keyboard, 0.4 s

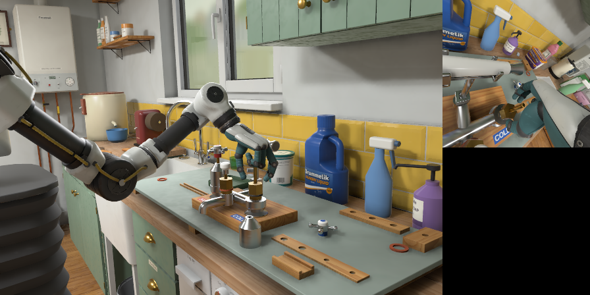R 76 244 940, 0 100 0, 96 0 -29, 45, tips 15 16 124, 24 77 125, 6 77 125, -10 40 66, -21 40 59. Base. Camera 416, -1 18 98, 100 4 0

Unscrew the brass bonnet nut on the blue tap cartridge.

> f17 e10 thumb 0 -4 0 index 0 3 1 middle 0 4 0 ring 0 0 2
